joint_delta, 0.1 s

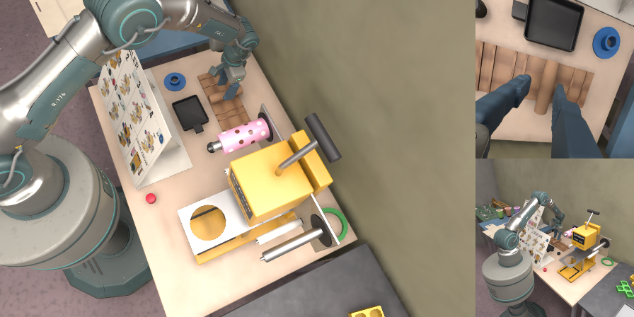R joints -1 56 79 12 51 7, 656 52 840, -11 15 -98, 24 96 12, 42. Torso joints 210. Base. Camera 265 -456 1763, 27 26 -93, 80 -59 7

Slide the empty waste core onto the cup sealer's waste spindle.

R498508497506496487500 B500500500
